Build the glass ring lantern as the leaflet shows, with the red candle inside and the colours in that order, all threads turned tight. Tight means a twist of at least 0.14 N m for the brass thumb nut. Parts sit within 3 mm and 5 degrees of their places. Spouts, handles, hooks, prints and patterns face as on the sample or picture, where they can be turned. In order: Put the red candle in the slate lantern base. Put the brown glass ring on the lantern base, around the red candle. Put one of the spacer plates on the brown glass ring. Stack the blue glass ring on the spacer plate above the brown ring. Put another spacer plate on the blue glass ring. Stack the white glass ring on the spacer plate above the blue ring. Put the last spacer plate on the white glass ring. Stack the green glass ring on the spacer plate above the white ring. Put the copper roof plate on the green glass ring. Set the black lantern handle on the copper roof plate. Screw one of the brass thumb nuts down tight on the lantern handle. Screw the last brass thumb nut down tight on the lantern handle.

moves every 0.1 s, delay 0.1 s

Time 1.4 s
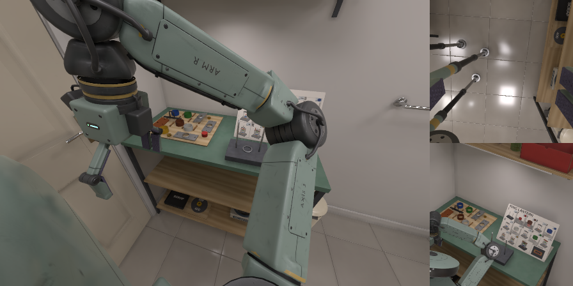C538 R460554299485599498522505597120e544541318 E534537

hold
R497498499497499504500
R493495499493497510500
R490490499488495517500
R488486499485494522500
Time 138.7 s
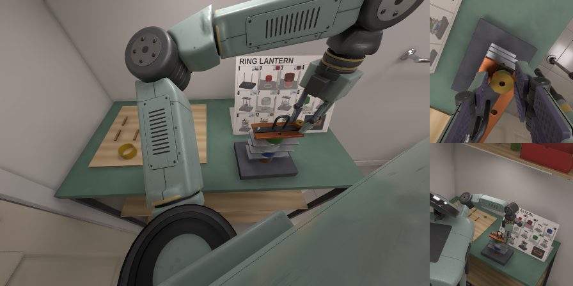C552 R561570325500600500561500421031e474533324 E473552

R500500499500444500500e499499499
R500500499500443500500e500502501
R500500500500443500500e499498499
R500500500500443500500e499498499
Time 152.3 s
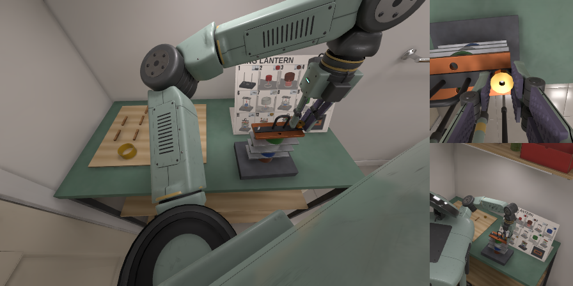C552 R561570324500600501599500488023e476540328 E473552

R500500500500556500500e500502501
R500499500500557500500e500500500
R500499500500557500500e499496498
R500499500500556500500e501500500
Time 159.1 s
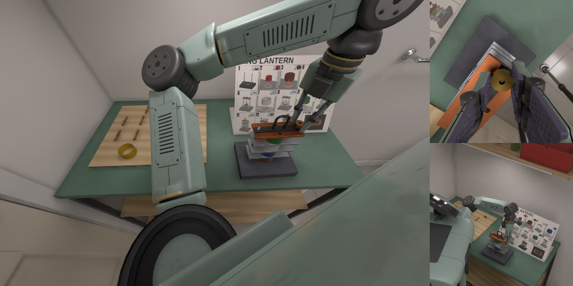C552 R561569324501600500559500419023e477541329 E473552

R501503500500557501500e501501501
R501503499499558501500e501502501
R500503499499557500500e500502501
R500503499499556500500e499501500
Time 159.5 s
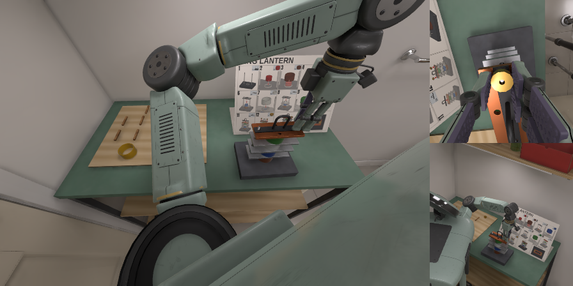C552 R561569324500600500480500402023e477541329 E473552

R500503499500555500500e499500500
R500503499500556500500e500500500
R500503499499557500500e499500500
R500503499499556500500e501502501
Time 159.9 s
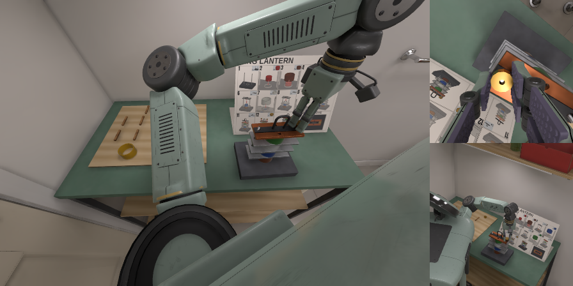C552 R561570324501600500415501448023e477541329 E473552

R500503499500556501500e500500500
R500502499500556501500e501502501
R500502499499556500500e500502501
R500502499499557500500e499501500
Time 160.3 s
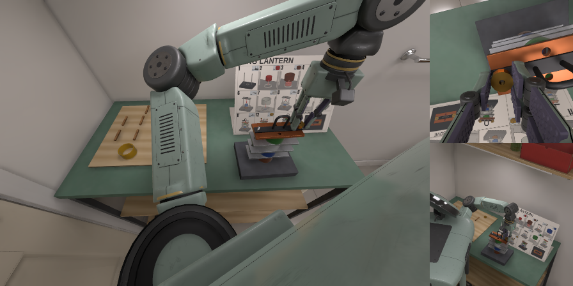C552 R561570324500600500404500527023e477541329 E473552

R500502499500553500500e500502501
R500502500500533500500
hold
R500502500500502500500
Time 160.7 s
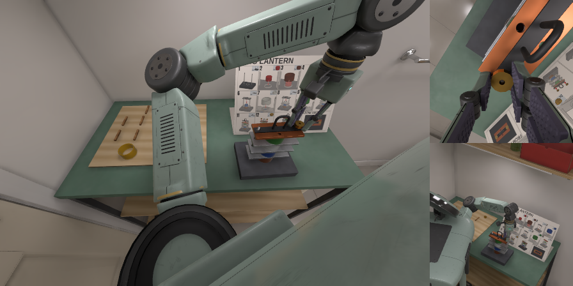C552 R561570324500600500436500577023e478542329 E473552

hold
hold
R500500500500500500500
hold
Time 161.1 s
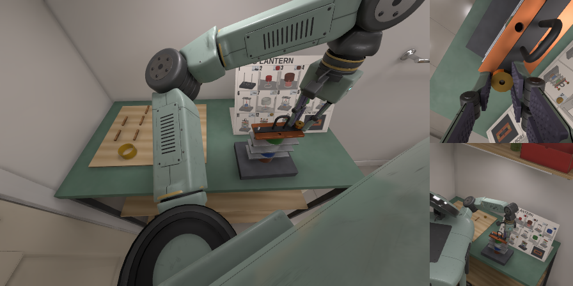C552 R561570324500600500437500578023e478543330 E473552

hold
hold
R500501500500488500510
R500502500500474500508
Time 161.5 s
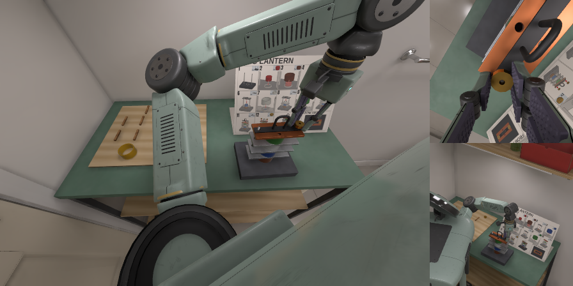C552 R561570324500600500436500577023e478543330 E473552

R500502500500460500500
R501500500500449500500
R501500500500444500500
R500500501500443500500e495487492
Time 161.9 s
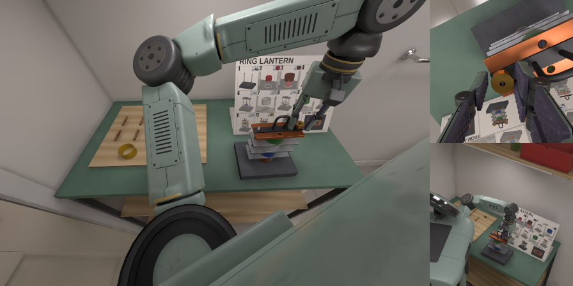C552 R562570324500600500403500525032e475536326 E473552

R500500501500444499500e498498498
R500501501500445499500e499501500
R499501500500443500500e499501501
R499500500500444500500e501504503
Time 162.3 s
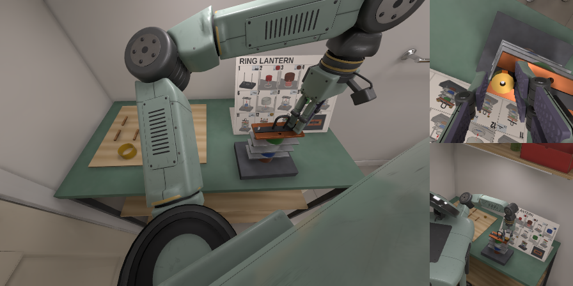C552 R562570324501600500416500446032e474533324 E473552

R500501500500444500500e500501500
R500501500500443500500e499499499
R500500500500443500500e500501501
R500500500500444500500e499499500
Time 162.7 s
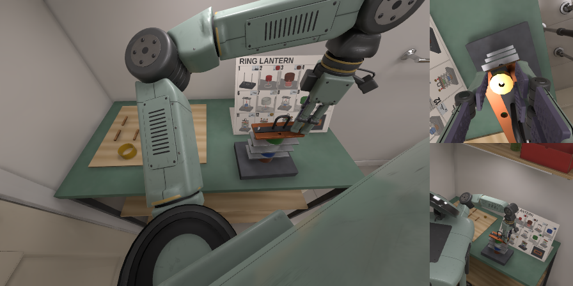C552 R561571324500600500483500401032e474533324 E473552

R499501500500444500500e499499499
R499500500501444500500e500502501
R500500500501444500500e500499499
R500500500500444500500e500498499
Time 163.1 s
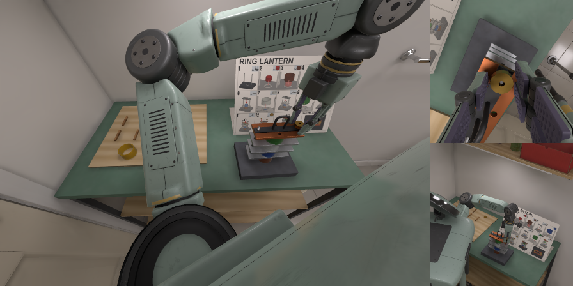C552 R561571324500600501561500421032e474533324 E473552

R500499500500444500500e501502501
R500500500500444500500e500500500
R500500500500443500500e500498499
R500500500500443500500e500501501
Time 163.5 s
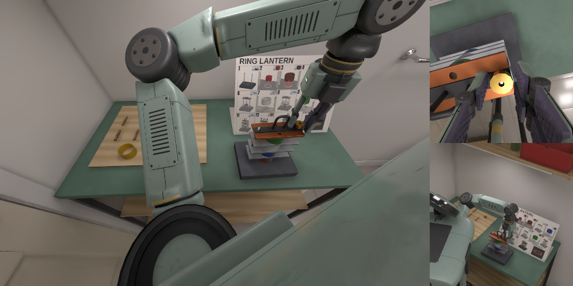C552 R561571324500600500600500490032e474533324 E473552

R500500500501443500500e500500500
R500500500501447500500e500500500
R500500499500467500500
R500500499500487500500
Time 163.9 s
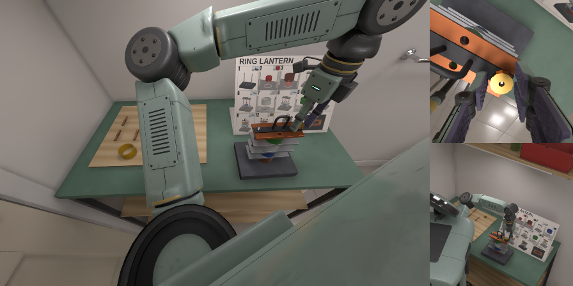C552 R561571324499600501578500562032e474533324 E473552

hold
R500500500500500500500
R500500500500502500487
R500500500500511500500
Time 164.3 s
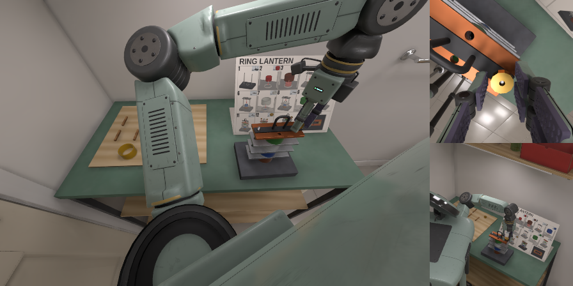C552 R561571324499600501575500566032e474532324 E473552

R500500500500524500500e503514508
R500500500499539500500
R500500500499551500500
R500500500500555500493e505517509
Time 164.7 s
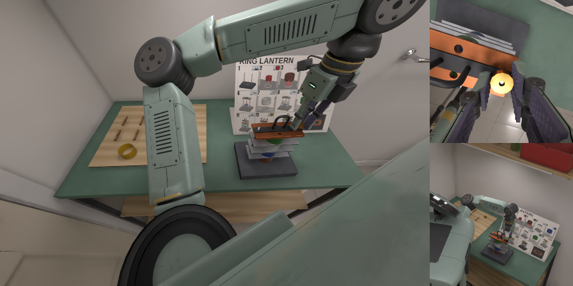C552 R561570324500600500596500529023e475537326 E473552

R500500500500553500500e503509505
R500500500499541500500e500500500
R500500500499527500500e497494497
R500500500500520500500
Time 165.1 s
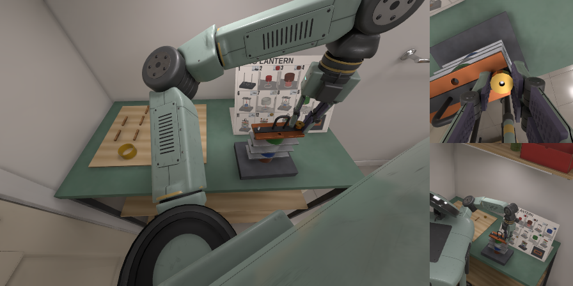C552 R561571324500600500593500463023e477541329 E473552

R500500500500519500500
R500500500500518500500
R500500500500521500500e499498499
R500500500500534500500e500498499
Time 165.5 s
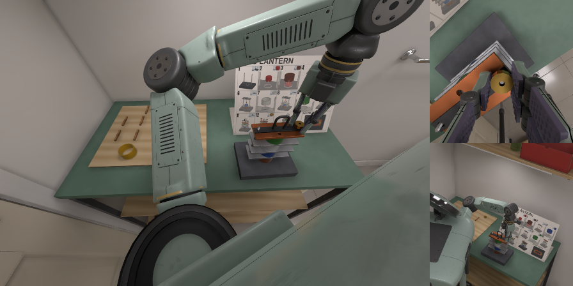C552 R561571324500600500579500439023e477542329 E473552

R500500500500547500500e499498499
R500500500500555500500e502502501
R500500500500557500500e501501500
R500500500500557501500e501500500
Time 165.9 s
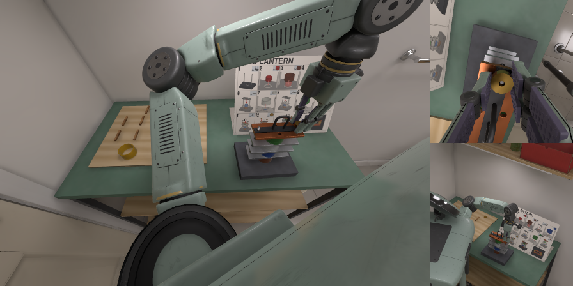C552 R561571324500600500522500402023e477542329 E473552

R500500500500555501500e502501501
R500500500500541500500
R500499500499527500500e500500500
R500499500500520500500e498492496
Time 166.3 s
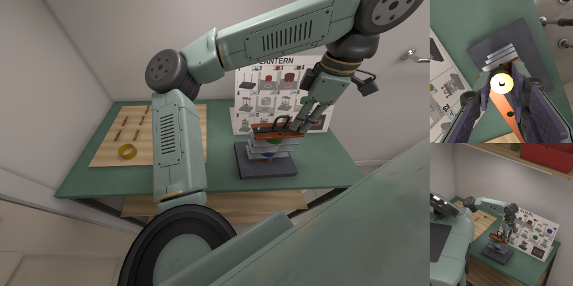C552 R561571324501600500455500410023e477543330 E473552

R500499500500519500500
R500499500500518500500
R500499500500521500500e500496498
R500499500500534500500e499496498
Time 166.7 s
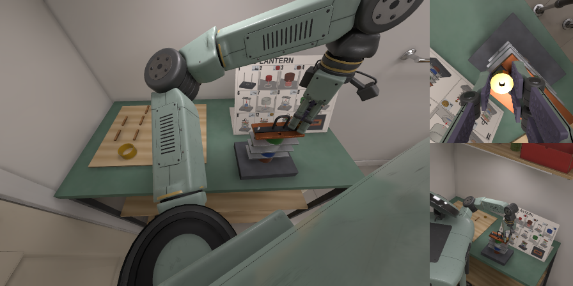C552 R561571324500600500432500426023e477542329 E473552

R500499500500548500500e500497499
R500499500500555501500e502501501
R500499500500553500500e502499500
R500499500500541500500
